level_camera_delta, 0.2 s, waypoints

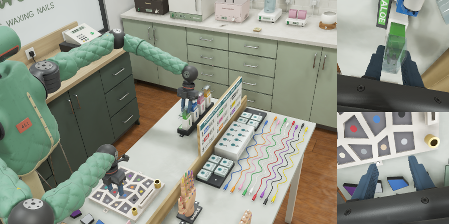R -329 1124 1043, 0 100 0, 86 0 -52, 50. L 3 1097 1582, -18 94 -30, 85 -1 -53, 28. Base. Camera 1246, -5 57 82, 100 9 0

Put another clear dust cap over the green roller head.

R500500500500500500500 L500499500499500502517 B500500500
